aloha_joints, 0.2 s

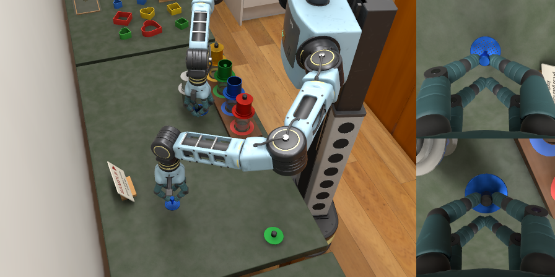R joints 88 10 -106 93 -93 74 105, 407 34 77, 0 0 -100, -93 37 0, 10, tips 18 -12 130, 19 14 130, -19 4 130, -19 -6 130. L joints 72 65 -84 88 -98 80 22, 496 387 86, 1 0 -100, 100 -1 1, 8, tips 19 11 130, 19 -14 130, -19 -4 131, -19 6 131. Torso joints 715. Base. Camera 424 1113 1128, -3 -67 -74, -100 5 0
[1.265, 1.140, -1.461, 1.531, -1.702, 1.390, 0.391, 0.07, 0.019, 0.011, 0.130, 0.019, -0.014, 0.130, -0.019, -0.004, 0.131, -0.019, 0.006, 0.131, 1.530, 0.171, -1.846, 1.622, -1.632, 1.286, 1.841, 0.09, 0.018, -0.012, 0.130, 0.019, 0.014, 0.130, -0.019, 0.004, 0.130, -0.019, -0.006, 0.130, 0.715, 0.000, 0.000, 0.000]

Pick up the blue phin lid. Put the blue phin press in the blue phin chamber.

[1.287, 1.165, -1.450, 1.784, -1.708, 1.456, 0.640, 0.00, 0.019, 0.000, 0.125, 0.019, 0.004, 0.122, -0.019, 0.014, 0.119, -0.019, -0.013, 0.120, 1.631, 0.233, -1.763, 1.722, -1.541, 1.383, 1.848, 0.00, 0.018, -0.001, 0.125, 0.019, -0.003, 0.123, -0.019, -0.014, 0.120, -0.019, 0.011, 0.121, 0.715, 0.000, 0.000, 0.000]
